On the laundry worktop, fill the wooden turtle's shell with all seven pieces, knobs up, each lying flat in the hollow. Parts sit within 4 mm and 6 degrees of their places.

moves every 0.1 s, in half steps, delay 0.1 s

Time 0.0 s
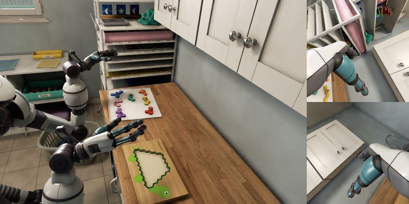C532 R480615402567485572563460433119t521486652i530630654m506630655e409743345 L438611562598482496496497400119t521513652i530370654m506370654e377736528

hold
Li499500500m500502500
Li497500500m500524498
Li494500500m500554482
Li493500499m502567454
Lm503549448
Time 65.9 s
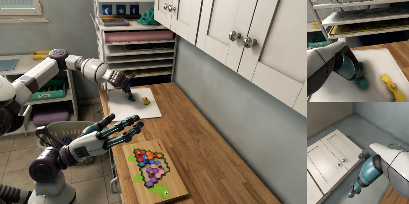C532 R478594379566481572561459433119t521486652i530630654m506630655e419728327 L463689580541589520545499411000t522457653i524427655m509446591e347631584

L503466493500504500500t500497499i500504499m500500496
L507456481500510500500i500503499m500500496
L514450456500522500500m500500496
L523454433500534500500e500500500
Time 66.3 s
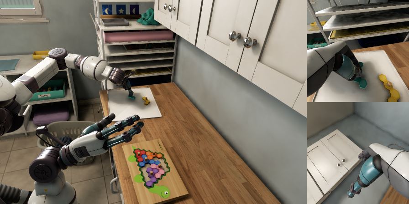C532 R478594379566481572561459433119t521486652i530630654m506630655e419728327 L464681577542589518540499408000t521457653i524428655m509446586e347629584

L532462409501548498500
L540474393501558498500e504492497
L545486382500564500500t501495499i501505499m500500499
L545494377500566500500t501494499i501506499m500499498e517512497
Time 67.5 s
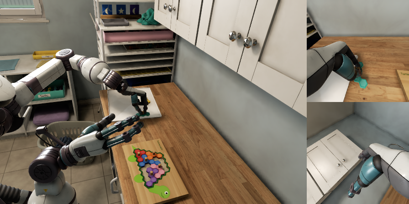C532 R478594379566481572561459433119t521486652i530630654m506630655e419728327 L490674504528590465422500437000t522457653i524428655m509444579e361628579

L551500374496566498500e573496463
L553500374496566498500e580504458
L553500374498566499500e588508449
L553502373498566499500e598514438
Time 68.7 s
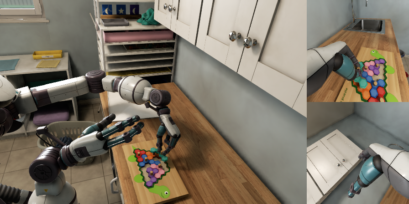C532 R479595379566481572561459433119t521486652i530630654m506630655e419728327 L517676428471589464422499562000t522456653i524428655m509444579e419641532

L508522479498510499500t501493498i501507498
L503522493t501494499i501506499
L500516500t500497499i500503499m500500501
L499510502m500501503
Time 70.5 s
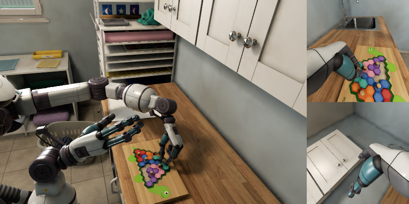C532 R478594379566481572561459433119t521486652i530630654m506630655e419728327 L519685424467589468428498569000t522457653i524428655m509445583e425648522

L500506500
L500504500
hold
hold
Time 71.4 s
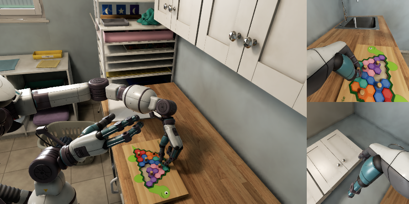C532 R478594379566481572561459433119t521486652i530630654m506630655e419728327 L519686424467589468428498569002t521458653i524427655m509445583e425649522

L500496500t500502500i500498500
L500490500t500504500i499496500
L500486500i499495500m500500501
L498476504500498500500m500501504
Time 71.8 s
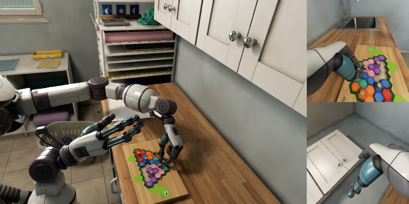C532 R478594379566481572561459433119t521486652i530630654m506630655e419728327 L519685424467589468428498569006t521461653i524424655m509445583e425647522

L497468512501496498500t500502500m500500506
L493462534504488495500i500498500m500500506
L487462560508480493500i500499500m499500506e461454564
L480468590512470488500m499500503e440444591
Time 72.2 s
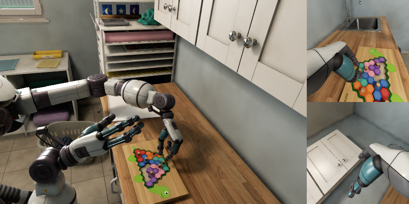C532 R479595379566481572561459433119t521486652i530630654m506630655e419728327 L518678428471590468424498565010t521463653i523421655m509446589e423644525

L476476612516462485500m500500503e422444605
L472488626518456486500e414446603
L473494629519454487500e411442591
L473496629523452489500e417442574
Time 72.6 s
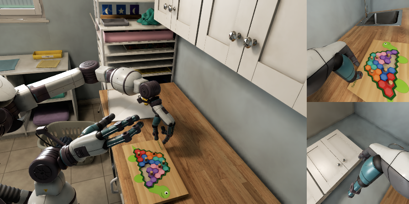C532 R478594380566481572561459433119t521486652i530630654m506630655e419728327 L514675452488596473409500541010t521464653i523420655m509446593e408633545

L473498629524452491500e426450558
L474498629525452494500e433460548
L474500629526454497500e443466537
L476502630527454499500e452466526
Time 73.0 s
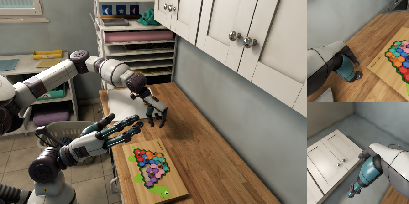C532 R478594379566481572561459433119t521486652i530630654m506630655e419728327 L509675480502599487400502508010t521464653i523420655m509446593e392622559

L477500628527452499500e462474520
L477500628528452502500e473476511
L479500629528452507500e480476506
L482500628527452508500e489478499
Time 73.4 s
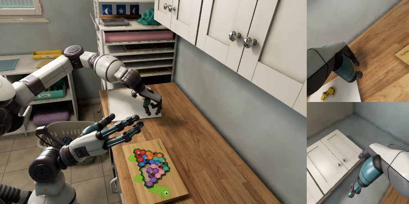C532 R478594379566481572561459433119t521486652i530630654m506630655e419728327 L504675508503600506403504475010t521464653i523420655m509446593e382617565

L482502628526452510500e495484497
L483502631525452512500e504496495
L482504633524452514500e512514497
L482508633524452516500
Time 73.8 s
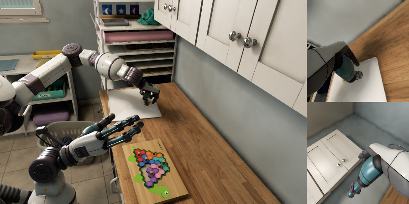C532 R478594379566481572561459433119t521486652i530630654m506630655e419728327 L499675536492597522417505444010t521464653i523420655m509446593e380615565

L483516629523452517500
L485520617520458518500e526504483
L488522600516464517500e532504480
L490522573512474512500e527508484
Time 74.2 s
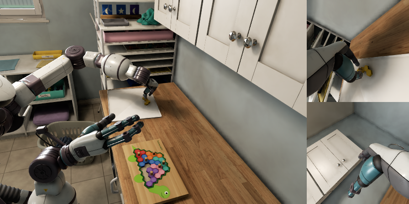C532 R478594379566481572561459433119t521486652i530630654m506630655e419728327 L495678562473592529438507422010t521464653i523420655m509446593e383618564

L494520546509482509500e521510488
L499514522e512504493
L499510506
L500506500
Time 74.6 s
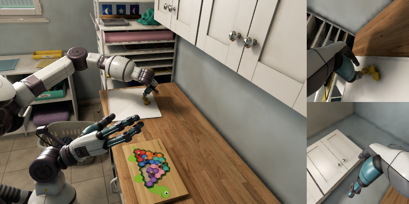C532 R478594380566481572561459433119t521486652i530630654m506630655e419728327 L494681571466589530446508416010t521464653i523420655m509446593e386619562

L501504498499500502500
hold
hold
L499508502
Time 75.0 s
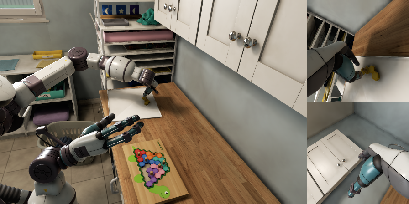C532 R478594379566481572561459433119t521486652i530630654m506630655e419728327 L494681571465589530446507416010t521464653i523420655m509446593e387619562

L499514502
L498522504
L499524502
L500524500
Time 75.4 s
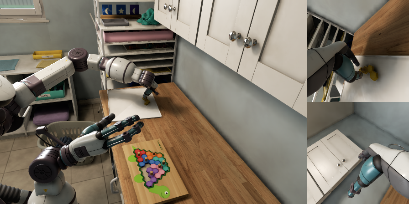C532 R478594379566481572561459433119t521486652i530630654m506630655e419728327 L493685571465589530446507416010t521464653i523420655m509446593e387621562

L500518500t500499500i500502500
L500512500t500496500i500505500
L500506500
Lt500496500i500505500
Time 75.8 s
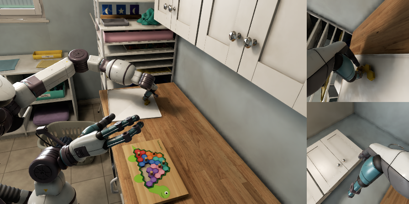C532 R478594379566481572561459433119t521486652i530630654m506630655e419728327 L493688571465589530446507416007t521462653i523423655m509446593e387622563

Lt500496500i501505500
Li501505500
Lt500496500i501506500
Lt500498500i500503499
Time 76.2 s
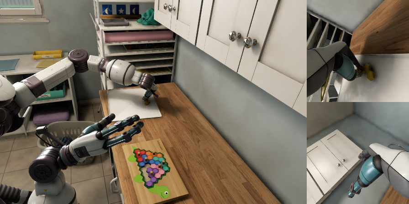C532 R478594379566481572561459433119t521486652i530630654m506630655e419728327 L494688571465589530446507416001t521458653i524428656m509446593e387623563

Lt501495498i501506497m500500497
Lt501491497i501509496m500501496
L500492500
L500482500m500500496
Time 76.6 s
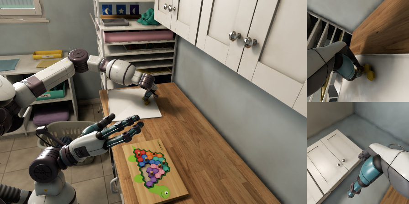C532 R478594379566481572561459433119t521486652i530630654m506630655e419728327 L494688571465589530446507416000t521457653i524429655m509446590e387623563

L499466493500504500500m500500496
L500458482500510500500m500500496e488478501
L500452458500524500500m500500496e480470504
L499452436500536500500e473472510
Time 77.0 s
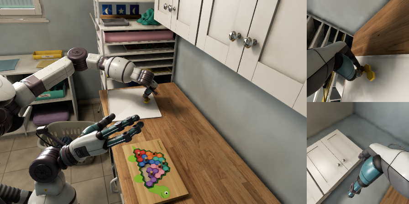C532 R478594380566481572561459433119t521486652i530630654m506630655e419728327 L494681569467589531442507419000t521457653i524429655m509447585e386620563

L498460411500550500500m500500496e466476515
L498472397500560500500e461488521
L496488387500566500500m500499497e468516527
L496498387500568500500e472526527
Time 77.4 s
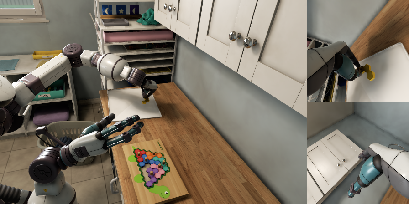C532 R478594379566481572561459433119t521486652i530630654m506630655e419728327 L494674550481589542416508446000t521457653i524429655m509446581e380615565

L497502388497568501500e477520520
L497500388497568501500m500499498e477508516
L496500386497568501500e481506513
L496500386497568501500e487506509
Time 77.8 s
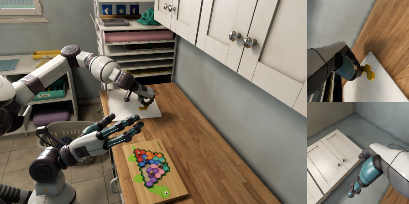C532 R478594380566481572561459433119t521486652i530630654m506630655e419728327 L494674527503588547401507492000t521457653i524429655m509445579e375619570

L497502388497570501500e489508508
L498502391497570501500e495510506
L498502391497568501500e501508503
L499500389497568501500e510510498
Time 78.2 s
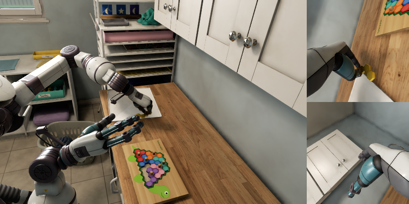C532 R478594379566481572561459433119t521486652i530630654m506630655e419728327 L494674506521588542406506535000t521457653i524429655m509444578e374620571

L499502389497570501500e517508492
L500502392497570501500e523508489
L502500393496570500500e529508485
L502502393496570500500e542514478
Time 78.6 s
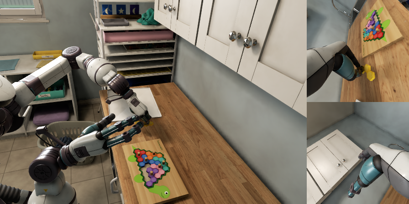C532 R478594379566481572561459433119t521486652i530630654m506630655e419728327 L494674479540589524439506579000t521457653i524429655m509444578e377620569

L503502391497570501500
L505502392497568501500
L505502392497568501500
L506502392497570501500e581556445
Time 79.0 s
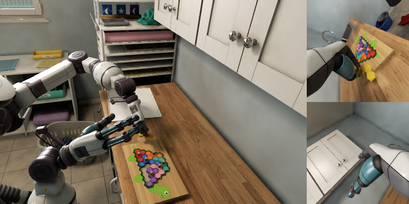C532 R478594379566481572561459433119t521486652i530630654m506630655e419728327 L495674456546589502483506598000t521457653i524429655m509444578e388625563

L506502392499570502500e589550429
L507502391500568500500e589548418
L505504390500568500500e591550406
L506504392499566502500e588538393
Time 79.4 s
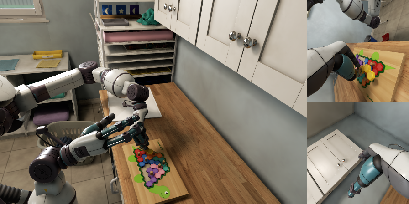C532 R478594379566481572561459433119t521486652i530630654m506630655e419728327 L496674433542589480532506594000t521457653i524429655m509444578e405635549

L506510403499560502500e581532390
L506512417500552500500e562524401
L504522440500538500500e546520422
L503522461500524500500
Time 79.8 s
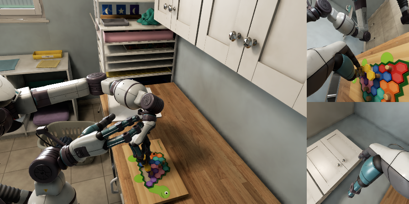C532 R478594379566481572561459433119t521486652i530630654m506630655e419728327 L496676413529589464568507573000t521457653i524429655m509444578e421643528

L501524483
L501522494501504498500
L500516500
L500510500
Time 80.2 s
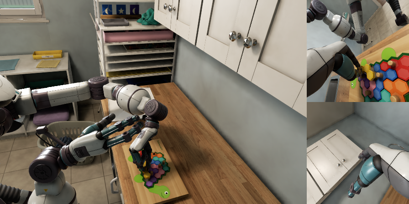C532 R478594380566481572561459433119t521486652i530630654m506630655e419728327 L496681409526589462573507567000t521457653i524429655m509444578e425646521

hold
L499502502
Lt502491498i501508498
hold
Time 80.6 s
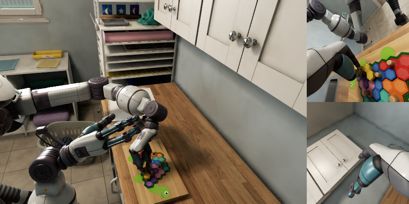C532 R478594379566481572561459433119t521486652i530630654m506630655e419728327 L496682409527589462573507568000t521457653i524429655m509444578e425647521

hold
L503504499
L503510499502498501500
L503512499
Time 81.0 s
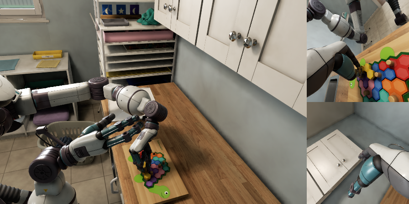C532 R478594379566481572561459433119t521486652i530630654m506630655e419728327 L497682409527589462573507568000t522457653i524428655m509444578e425647521

L500512500
L500510500
L500510500
L500500500
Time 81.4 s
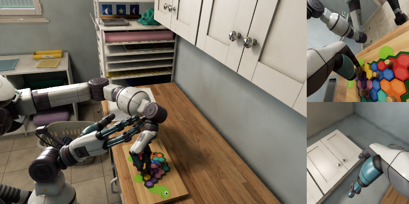C532 R478594379566481572561459433119t521486652i530630654m506630655e419728327 L496684409527589463573507568000t521456653i524428655m509444578e425648521

hold
L500496500
hold
hold
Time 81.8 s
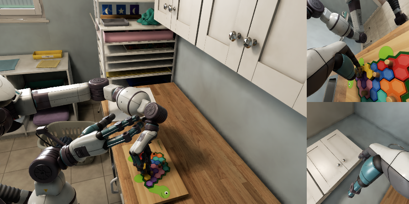C532 R478594379566481572561459433119t521486652i530630654m506630655e419728327 L496684409527589463573506568000t522456653i524428655m509444578e425648521

hold
hold
L502496501499502502500
L502494501496506503500
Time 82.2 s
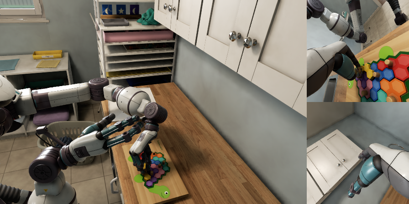C532 R478594379566481572561459433119t521486652i530630654m506630655e419728327 L497684409526589463573507568000t522456653i524428655m509444578e425648521

L504496502495510502500
L504498502493510501500
L504502502
L500508500
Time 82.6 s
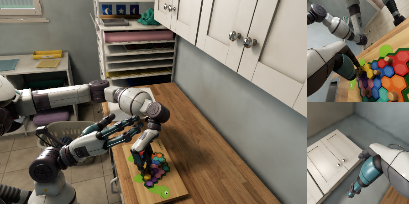C532 R478594379566481572561459433119t521486652i530630654m506630655e419728327 L497683409523588458577510563000t522456653i524428655m509444578e426650519

L498510499500502500500
L500510500
L500510500
L500508500
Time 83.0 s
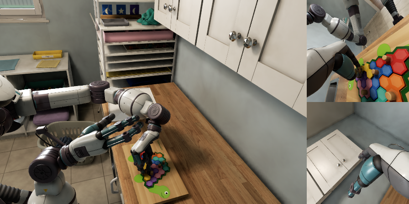C532 R478594379566481572561459433119t521486652i530630654m506630655e419728327 L497685409522588458577510563000t522456653i524428655m509444578e426651519

Lt500493498
hold
hold
L500500500t500495499i501507498
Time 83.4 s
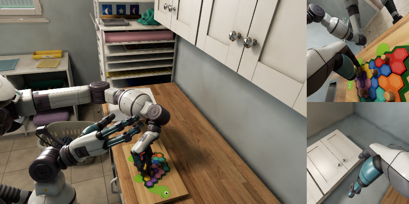C532 R478594379566481572561459433119t521486652i530630654m506630655e419728327 L497686409522588458577510563000t522456653i524428655m509444578e426652519

L500502500t500499500i500502500
Lt500501500i500499500
L500500500
L500498500t500501500i500499500
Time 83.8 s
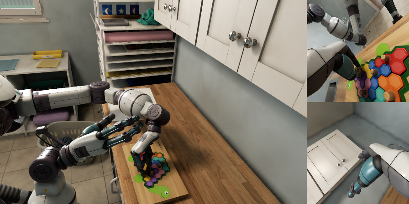C532 R478594379566481572561459433119t521486652i530630654m506630655e419728327 L497686409522588458577510563002t521458653i524427656m509444578e426652519

L500494500i500499500
L500486500t500503500i499497500
L500474500t500506500i499493499m500500502e501480498
L500456500i499494499m500501509e501470498
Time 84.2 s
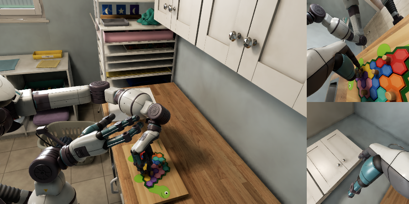C532 R478594379566481572561459433119t521486652i530630654m506630655e419728327 L497684409522588458577510563004t521460653i524425655m509444578e426652519

L497440501500498500500t501500500i500500499m500501506e500466500
L490430502500492500500t500501500i500499500m500501509e495464511
L480422506500484500500t500504500i499496500m499500506e484460530
L464424510500474500500t500509500i499492500m499500506e472454551
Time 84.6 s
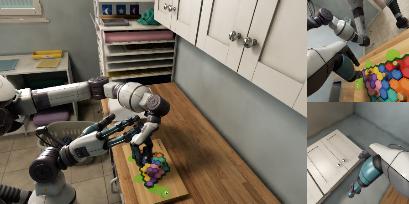C532 R478595379566481572561459433119t521486652i530630654m506630655e419728327 L496671410524588459575510566009t521463653i523421655m509446587e426645519

L456430514500466500500t500511500i499490500e460454567
L454446514498466499500t500512500i499489500m500500502e458460566
L459462512497468501500t500511500i499489500e458468560
L472482507497478501500t500511500i499489500m500500501
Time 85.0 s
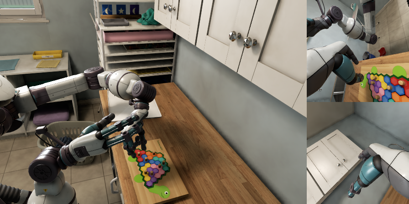C532 R478594380566481572561459433119t521486652i530630654m506630655e419728327 L488658412533588466558510581028t521475653i522409655m508446592e419635531

L488494503500490500500
hold
L500500500499500502500
hold
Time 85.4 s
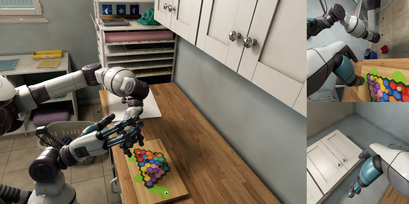C532 R478594379566481572561459433119t521486652i530630654m506630655e419728327 L485657413536588468551510585041t521484653i521400655m508446593e415632536

hold
hold
hold
hold
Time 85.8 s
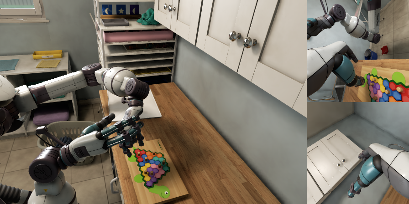C532 R478594379566481572561459433119t521486652i530630654m506630655e419728327 L485656413535588468551511585041t521484653i521400655m508446593e415632536

hold
hold
hold
hold
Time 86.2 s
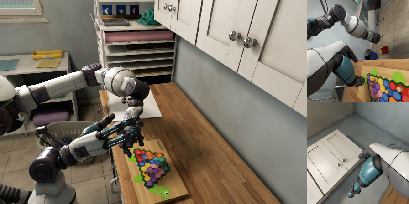C532 R478594379566481572561459433119t521486652i530630654m506630655e419728327 L485657413535588468551511585041t521484653i521400655m508446593e415633536

hold
hold
hold
hold
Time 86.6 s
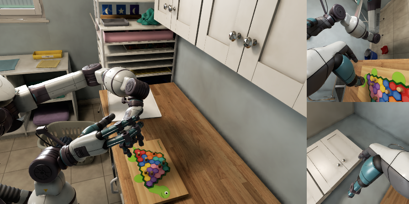C532 R478594379566481572561459433119t521486652i530630654m506630655e419728327 L485656413535588468551511585041t521484653i521400655m508446593e415633536

done
